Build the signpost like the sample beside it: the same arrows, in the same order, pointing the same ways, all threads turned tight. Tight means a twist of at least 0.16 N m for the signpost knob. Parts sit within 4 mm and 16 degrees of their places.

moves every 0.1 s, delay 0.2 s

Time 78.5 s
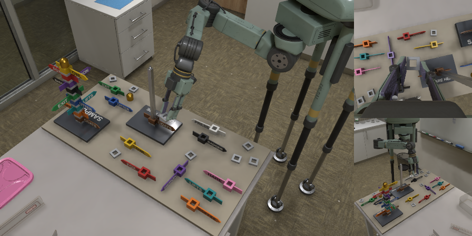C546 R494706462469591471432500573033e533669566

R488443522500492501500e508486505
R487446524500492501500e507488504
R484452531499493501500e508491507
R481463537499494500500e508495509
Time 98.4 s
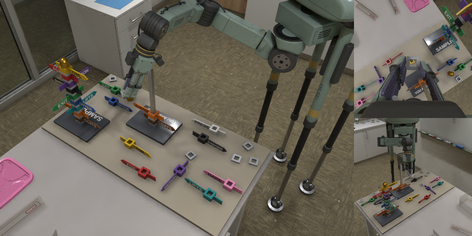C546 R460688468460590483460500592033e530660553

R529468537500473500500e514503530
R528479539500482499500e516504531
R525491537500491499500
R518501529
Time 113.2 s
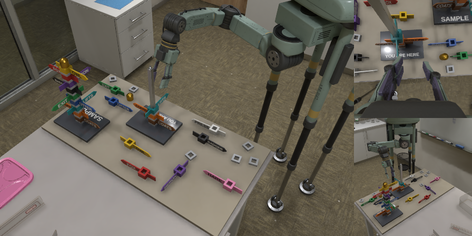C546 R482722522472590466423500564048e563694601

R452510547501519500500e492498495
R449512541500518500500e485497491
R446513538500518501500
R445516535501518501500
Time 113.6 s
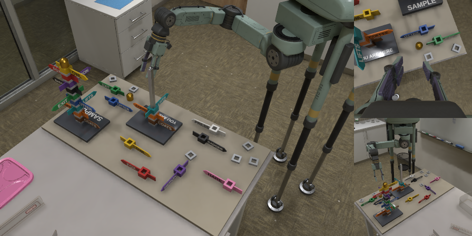C546 R469725541466590473439500579048e564694602

R443518533501518501500
R444519530501515501500e468500474
R450520525501511501500e470500473
R457519520501507501500e473501473
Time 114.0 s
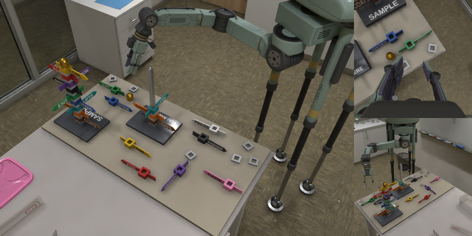C546 R445732559460590483463501593048e554695595

R470518514
R481515508
R490509503
hold
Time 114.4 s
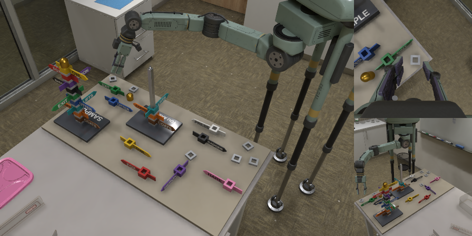C546 R429739567459590488473501596048e543695585

hold
hold
hold
hold
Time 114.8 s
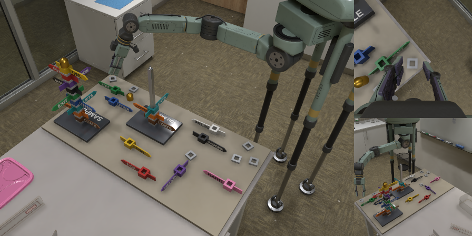C546 R426742569458590488473500596048e541696583

hold
R500511499500501500500
R500521499
R500527499500501500500
R500523499
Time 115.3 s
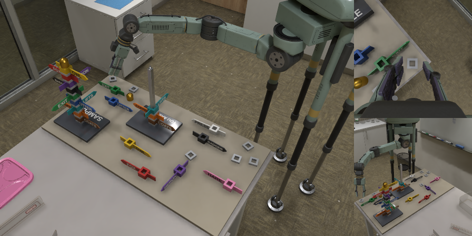C546 R426745568458590489474500597048e541697583

R501514499
R501508500500500500476
R500503501
hold
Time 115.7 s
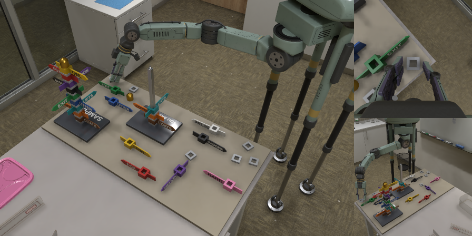C546 R426752568458590489474500597048e542702583

hold
hold
R500500500
hold
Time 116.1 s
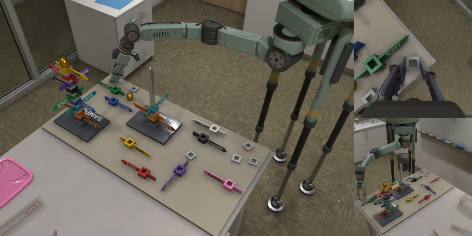C546 R426753568458590489474500597033e542703583

hold
R502489497
R504475493e503485505
R509459486e505477508
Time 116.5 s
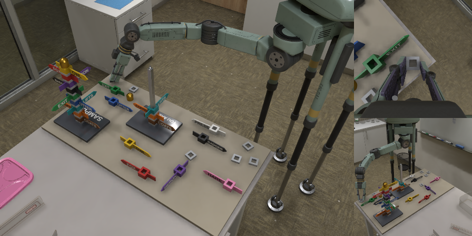C546 R426753568458590489474500597033e542703583

R515451479e506475509
R520445473e507475509
R522444469e507474507
R523445468e505472505
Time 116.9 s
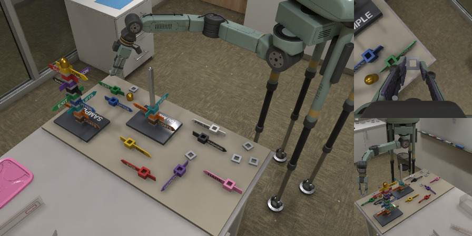C546 R430736562457590489475499597033e544695586

R525445466e504470502
R526445465e503470500
R528448464e503472498
R529448464499497500500e502473497
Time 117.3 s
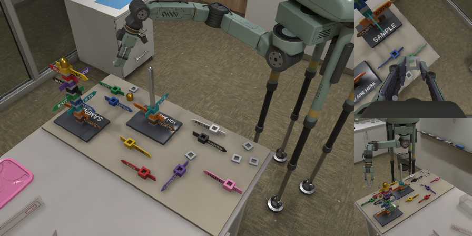C546 R440714549457590489475499597033e547684588

R530451464499492499500e502476496
R532451463500484499500e501479495
R533454461500477499500e499483494
R534458460500474500500e498486493
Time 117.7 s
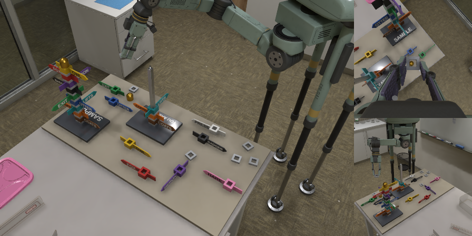C546 R450696536458590487470500595033e548673588

R535461458499473500500e495487490
R537466453499472500500e492490488
R537473450500473499500e489493485
R531485451500479499500e487495483
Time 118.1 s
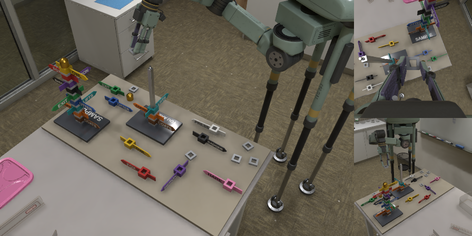C546 R465676517466590473437499577033e547667585

R524494455500486499500e488497485
R517501463499492500500e491499488
R512503473
R505503487
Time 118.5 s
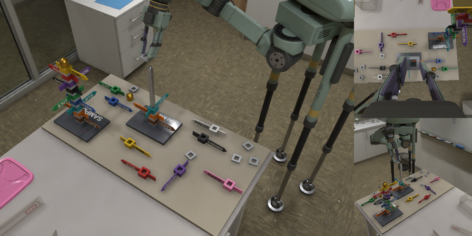C546 R477671498474590465419500558033e543664579

hold
R500500500
hold
hold
hold
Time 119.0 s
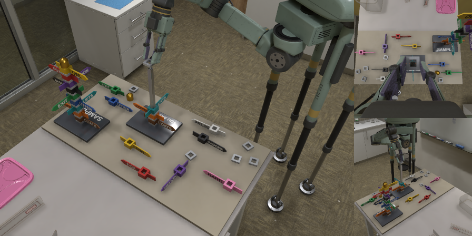C546 R479672493475590464418500557033e541664576

hold
R500506500
R500512500500501500500
R500515500
R501515500
R501518500
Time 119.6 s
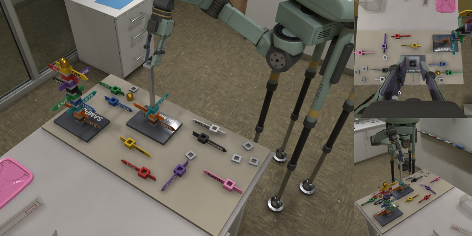C546 R479675493474590464418500558033e541666577

R500524500e501511507
R499534500500500499500e502515509
R500542500
R500550500
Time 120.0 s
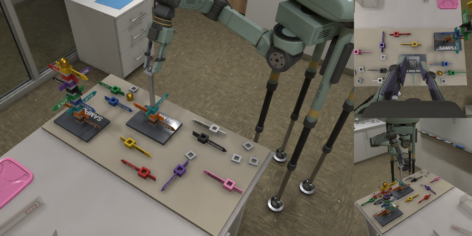C546 R479683493474590464418500558033e542670579

R500553500e503528510
R500555500
R501553500
R501547500
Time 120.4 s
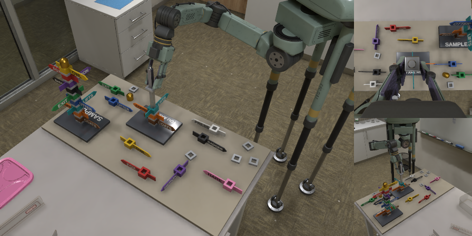C546 R479701493475590464418500558033e543681584

R500538500e503518505
R500525500
R500516500500500500515
R500508500
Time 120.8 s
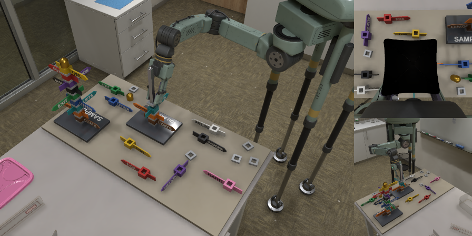C546 R479722493475590464418500558033e544691586

hold
R500500501
hold
hold
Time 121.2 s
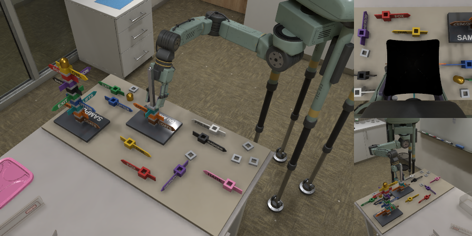C546 R479725493475590464418500558046e545694587

hold
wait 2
R503489504
R507477509
R520472519500501500500
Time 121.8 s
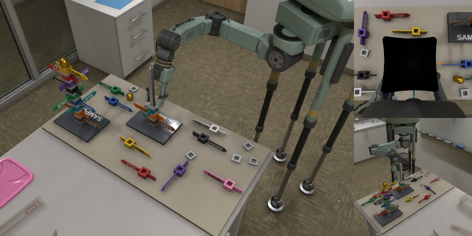C546 R479725493475590464418500558048e545694587

R529479529501504500500e526490524
R518495538501514500500e531494527
R495510541500524499500e525498520
R471514536500533499500
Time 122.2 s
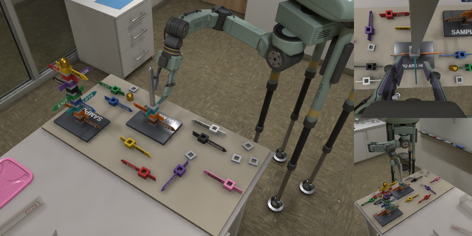C546 R487716500474590465420500560048e551690592

R455510528500539499500
R447508520501542500500
R444511517501544500500e471484474
R444514514501543500500e467486468
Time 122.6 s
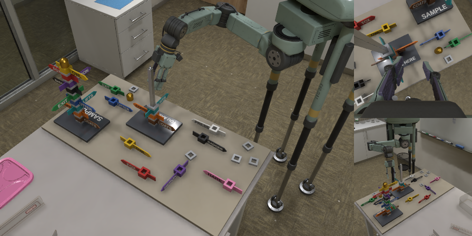C546 R475720516461590481458501591048e556688596

R446517511500543501500e465492463
R447521508500542501500e463499457
R449525506501539502500e464504453
R453528504501530502500e469508454
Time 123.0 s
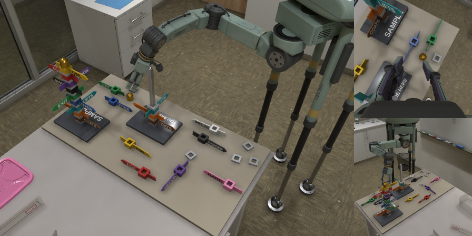C546 R456725521458591504511500599048e543683584

R459529502501520501500
R470526501501511501500
R481520499
R492511499
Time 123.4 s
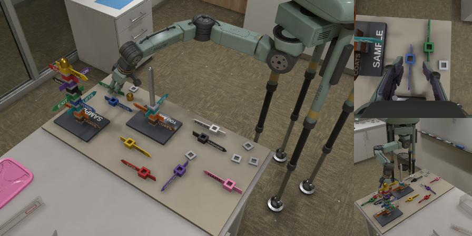C546 R437736524464590522552500586048e530686566

R497504500500500501500
hold
hold
R500500499
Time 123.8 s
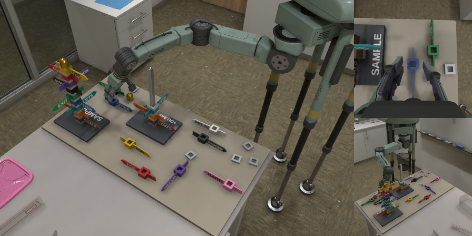C546 R432741524464590525556500583048e527689562

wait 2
R501514499
R501524499
R501529499
R500521499
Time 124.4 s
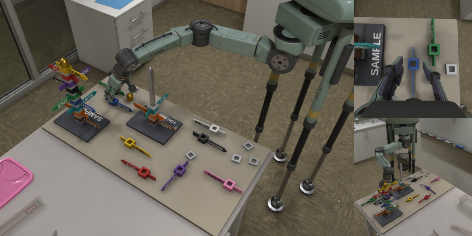C546 R432743524463590524555500583048e527690562

R501515500
R500508500500499500477
hold
R500502500500500500500
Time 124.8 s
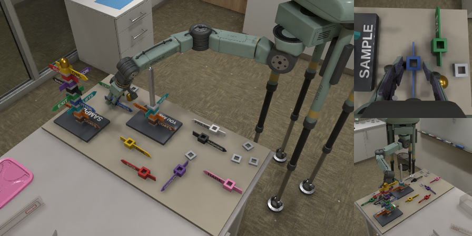C546 R432753524464590524555500583048e528696562

hold
hold
hold
hold
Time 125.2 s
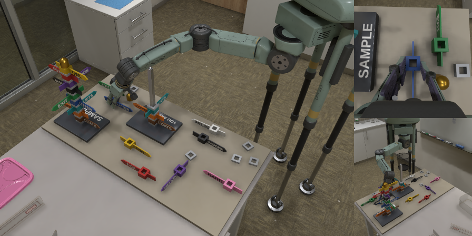C546 R432753523463590524555500584034e528696562

hold
R500491500e500492500
R498478499e499485499
R496460498e498477495
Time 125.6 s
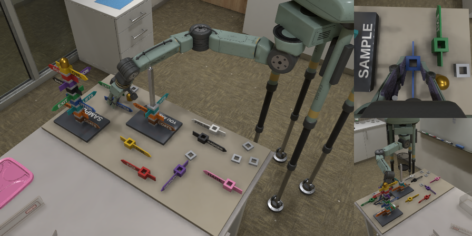C546 R432753523463590524555500584033e528696562

R496448497
R497440496
R497436494e498470488
R500436490e498468485
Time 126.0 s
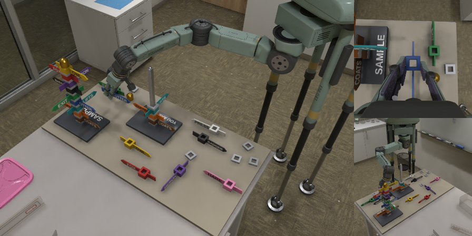C546 R431736523463590524555500584033e527688561

R503436487e499466483
R508439483500501500500e501468482
R512439480e502468481
R518444475e503470482
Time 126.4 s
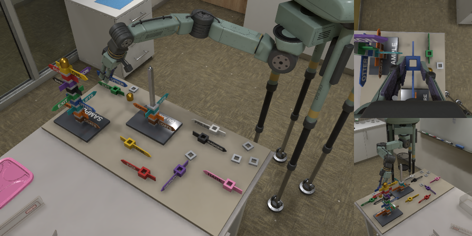C546 R431713519464590524555500584033e526676555

R523448473e504472483
R529452469e505474484
R534456467500501500500e506476486
R539462466e506478488
